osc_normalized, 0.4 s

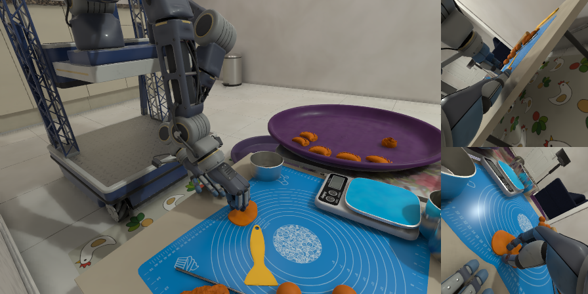R 757 -169 14, 4 0 -100, 100 8 4, 2, tips 14 29 105, 18 51 106, 5 37 63, -9 34 56. L 624 -147 -29, 35 -7 -93, -92 16 -36, 24, tips 47 -87 63, 22 -121 81, 3 -126 90, -15 -122 82. Camera 1010 -512 391, -58 68 -45, 77 63 -5

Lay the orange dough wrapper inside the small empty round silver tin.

[-0.003, -0.003, 0.027, 0.000, 0.000, 0.000, 1.00, 0.000, 0.000, 0.000, 0.000, -0.009, -0.004, 0.000, 0.000, 0.000, 0.000, 0.000, 0.000, 0.000, 0.000, 0.000, 0.000, 0.000, 0.000, 0.41, 0.000, 0.000, 0.000, 0.000, 0.000, 0.000, 0.000, 0.000, 0.000, 0.000, 0.000, 0.000]
